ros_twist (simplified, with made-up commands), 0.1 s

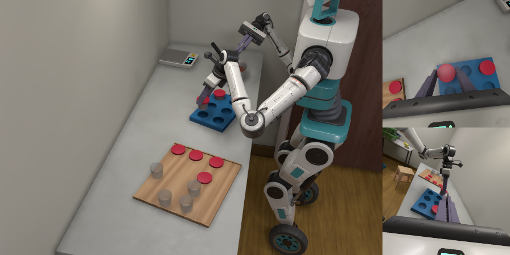R 414 -39 224, 18 95 -24, 91 -7 40, 3. L 479 241 112, 42 -7 -91, -15 -99 0, 57. Base. Camera -12 1566 1091, 30 -72 -63, -92 -39 1

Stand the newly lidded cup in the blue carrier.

right_twist: {linear: {x: 0.000, y: 0.000, z: 0.000}, angular: {x: 0.00, y: 0.00, z: 0.00}}
right_gripper: {position: 0.000}
left_twist: {linear: {x: -0.001, y: 0.000, z: -0.026}, angular: {x: 0.00, y: 0.00, z: 0.00}}
left_gripper: {position: 0.056}
cmd_vel: {linear: {x: 0.000, y: 0.000}, angular: {z: 0.00}}
